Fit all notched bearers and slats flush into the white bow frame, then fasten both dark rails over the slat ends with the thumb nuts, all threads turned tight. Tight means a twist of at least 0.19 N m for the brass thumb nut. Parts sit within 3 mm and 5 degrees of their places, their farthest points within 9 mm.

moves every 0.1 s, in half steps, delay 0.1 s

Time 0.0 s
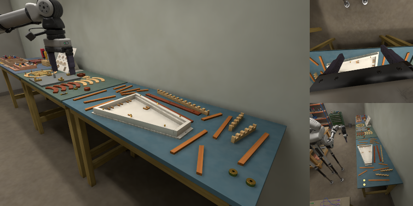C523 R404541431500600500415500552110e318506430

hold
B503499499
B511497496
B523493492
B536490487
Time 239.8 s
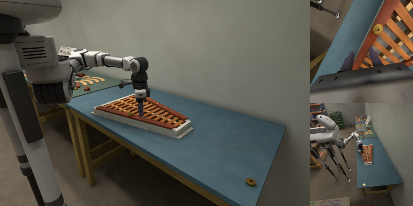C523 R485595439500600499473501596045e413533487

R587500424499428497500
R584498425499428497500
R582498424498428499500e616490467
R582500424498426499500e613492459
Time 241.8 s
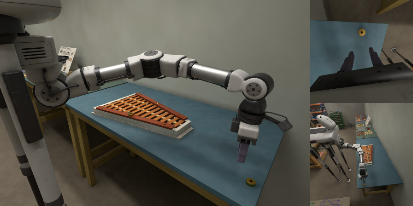C523 R571597362499600501464500407045e499533412

R525550482500488500500
R509544493
R502526501
hold
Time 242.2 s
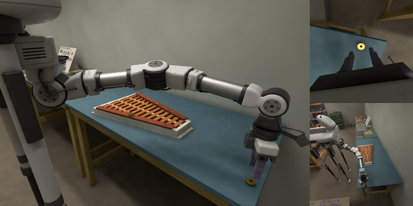C523 R576606358499600501471500404045e500539406

hold
hold
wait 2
R502514501498500499500
R502530501
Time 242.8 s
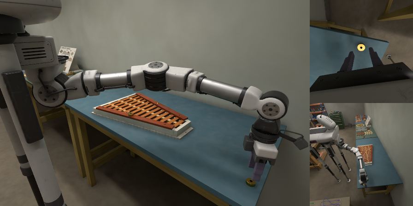C523 R576606359499600500471500404045e500539407

R499542502
R500540500
R500534500
R500526500
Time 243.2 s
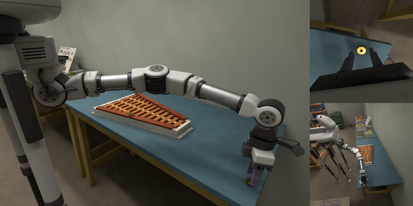C523 R576614359499600500471500404045e501543407

R500514500
R500506500
hold
R500500500500500500460
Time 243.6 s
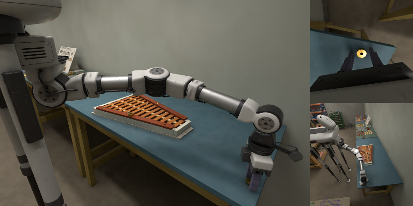C523 R576617359499600500471500404045e501544407

R500500500500500500460
R500500500500500500460
hold
R500500500500500500460
hold
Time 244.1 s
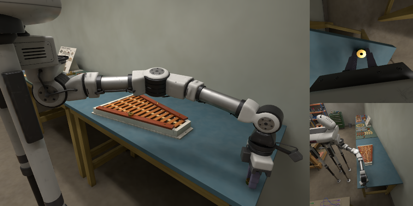C523 R576617359499600500471500404026e501544407

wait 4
R500480500
R499456502
R497424503
R493408510500498500500
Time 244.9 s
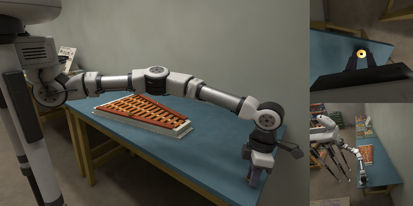C523 R576611359499600500471500404025e500540408

R478414541500482500500
R462434575500464500500
R449462600500448500500
R444484606499440502500
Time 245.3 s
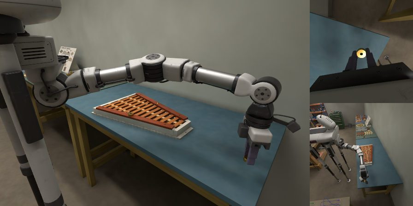C523 R570595369501600500487500401025e495529424

R442498606499434502500
R445500605500430500500
R445502605500428500500
R445500603499428502500
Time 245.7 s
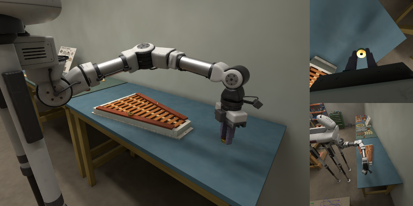C523 R559594390501600500534500406025e484523445

R447500599499428502500
R448500597501428503500
R448502597501428503500e435492566
R448500597500428500500e431498564
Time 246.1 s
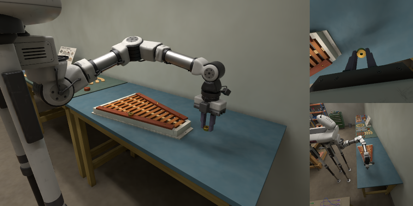C523 R547594411500600500576500435025e470519459

R450500596500426500500e429496559
R450500596500426500500e428506556
R448500595500426500500e428508552
R448502595499426502500
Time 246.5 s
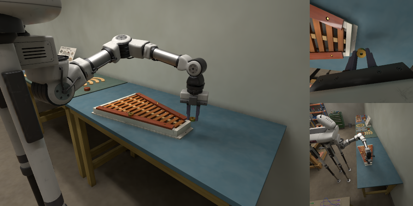C523 R537594430500600500598500482025e455520471

R448498595499426502500
R448498595500428500500e425508538
R447500599500428500500e423516537
R447502599500428500500e427506528
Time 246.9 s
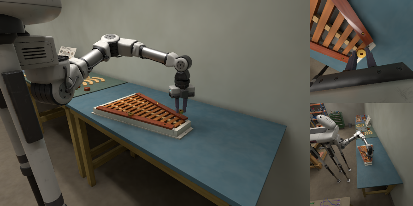C523 R526594450500600500594500533025e440520479

R446500601501430503500
R446498601500430500500
R445498603500432500500
R445500603500434500500
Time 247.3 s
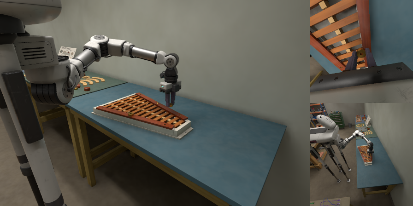C523 R515594471500600500566500575025e425518482

R448502597500440500500
R453506589500448500500
R462514573500462500500
R469520557502474501500
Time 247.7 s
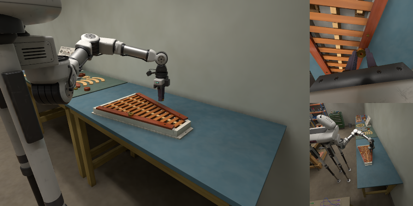C523 R505595490500600499531501595025e416518483

R481522533502488501500
R492520514500496500500
R498514504
hold
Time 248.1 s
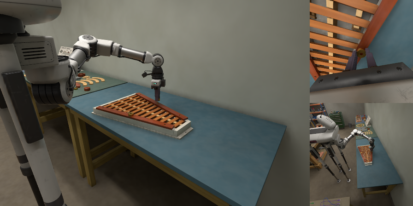C523 R501599496500600499523501597025e414519484

hold
hold
R500502500
R501506498
R501510498
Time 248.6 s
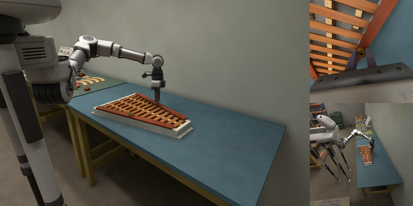C523 R501600496500600499523501597025e415520484

R500510500
R500508500
R500506500
R500504500
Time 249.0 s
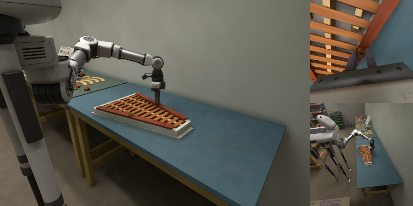C523 R501602496500600499523501597025e415521484

R500502500
hold
hold
R500502500500546500500
R500500500500592500500
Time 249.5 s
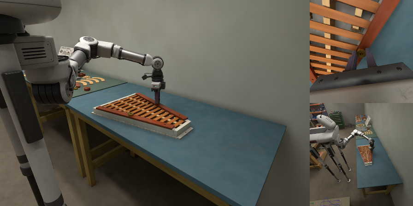C523 R501602496500600500533500594025e415521484

R500500500499616502500
R500500500500618500500
R500500500500618500500
R501500498500616500500
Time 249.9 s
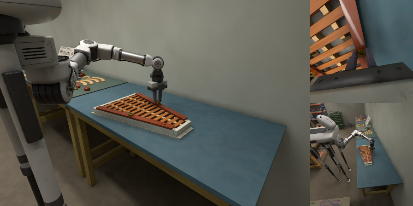C523 R501602496500600500592501540025e414525485

R500500500500616500500
R500500500500618500500
R498500499500618500500
R498500499499618502500
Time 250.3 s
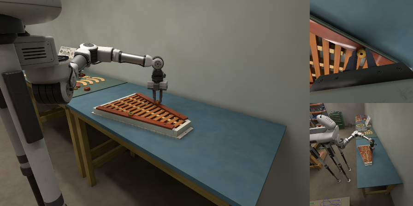C523 R502602496500600500591500459025e413529486

R498500499499618502500
R498500499499618502500
R498500499500616500500
R498502499500616500500
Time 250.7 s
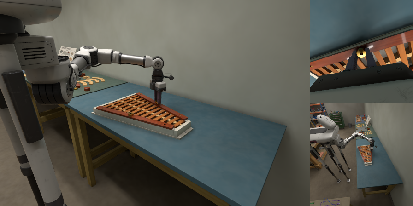C523 R502602496500600500531500405025e413532487

R497502501499618502500
R497502501499618502500
R497502501500618500500
R497500501500618500500
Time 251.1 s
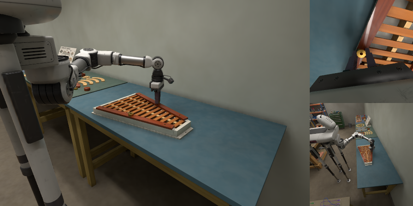C523 R502602496500600500451500413025e412535487

R497500501499616502500
R497502501499616502500
R497502501500618500500
R497502501500618500500
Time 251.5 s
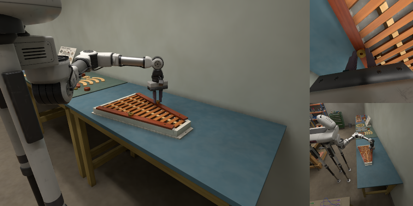C523 R502602496500600499403500477025e412537487

R499502502500618500500
R499500502500616500500
R499500502502616501500
R499502502500618500500
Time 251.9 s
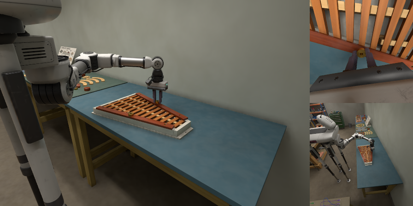C523 R502602496500600499417500556025e412539488

R499502502500618500500
R499502502500610500500
R499500502500572500500
hold
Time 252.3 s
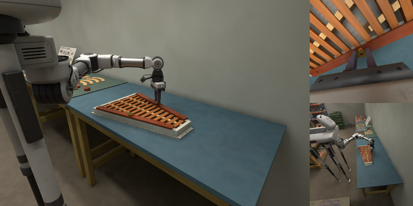C523 R502602496500600499475501597025e412540488

hold
hold
R499502502502500501510
hold
hold
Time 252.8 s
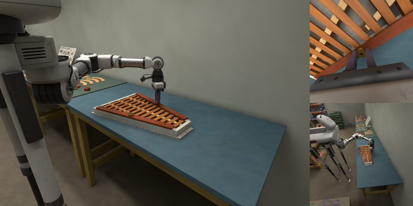C523 R502602496499600499477500597025e412540488

R499502502500498500500
hold
R501498498
R501498498500474500500
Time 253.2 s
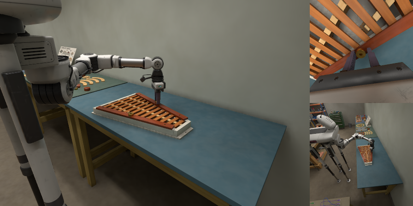C523 R501603496500600499477500597035e412540488

R501500498500430500500e500500500
R502500501500396500500
R502500501500384500500
R500500500500382500500
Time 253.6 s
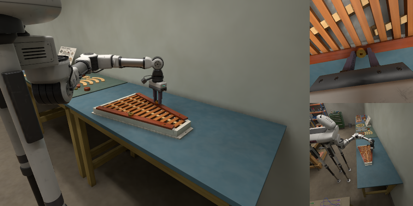C523 R502602496500600499424500565035e412539488

R501500498500382500500
R500500500500382500500
R500500500500382500500e500500500
R500500500500382500500
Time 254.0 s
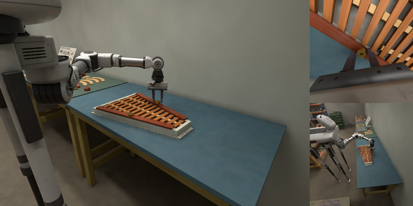C523 R502602496500600499401499488035e412538488

R500500500500382500500
R500500500500382500500
R500500500500382500500
R500500500500382500500
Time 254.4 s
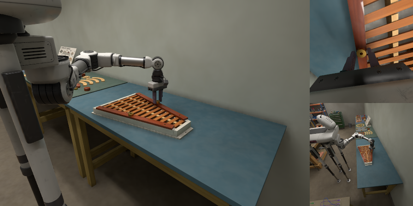C523 R502602496500600499442499418035e412536487

R500500500500382500500
R500500500500382500500
R501500498500382500500
R501500498502382501500
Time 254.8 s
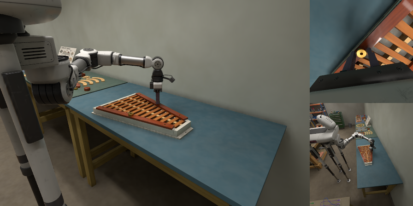C523 R502602496500600499522499402035e413534487

R500500500502382501500
R500500500500382500500
R500500500500382500500
R500500500500382500500
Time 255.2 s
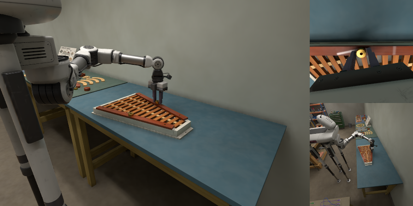C523 R502603496499600499587500451035e413530486

R502498501500380500500
R500498500500380500500
R500500500500382500500e499488497
R500500500502382501500
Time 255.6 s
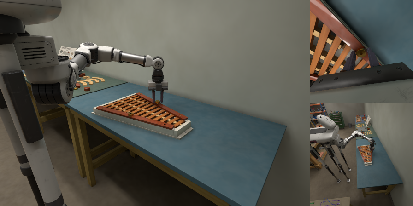C523 R502602496499600499595501532035e414527486

R500500500500382500500
R500500500500382500500
R499500502500382500500
R500500500500406500500
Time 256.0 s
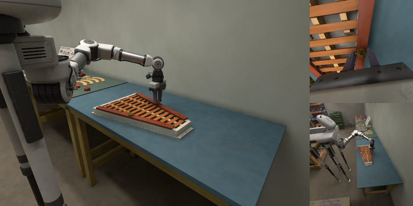C523 R502602496499600499540501592035e415523485

R500500500500452500500
R501500498500486500500
hold
R500500500500500500465
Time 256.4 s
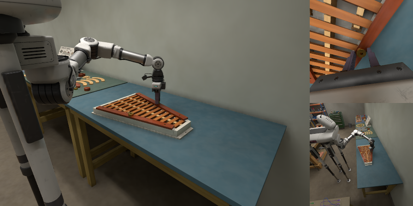C523 R502602496499600499519501598035e415521484

hold
hold
hold
hold
hold
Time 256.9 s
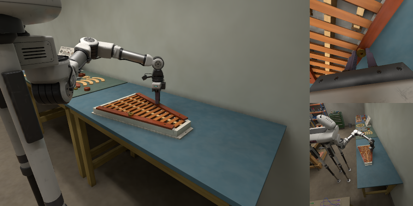C523 R502602496499600499519501598026e415521484

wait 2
R500500500500548500500
R500500500500594500500
R500500500500616500500
R500500500500616500500
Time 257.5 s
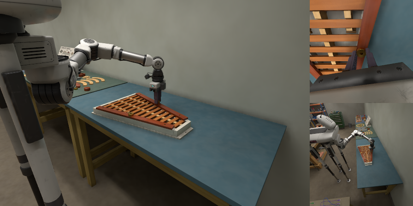C523 R502602496499600499565501576026e415524485

R500500500500618500500
R500500500500618500500
R500500500500618500500
R502500501500618500500
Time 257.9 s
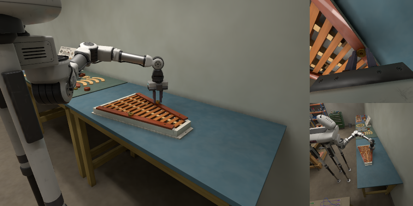C523 R502602496499600500600501503026e414528486

R502500501500620500500
R502500501500618500500
R502500501500618500500
R502500501500618500500
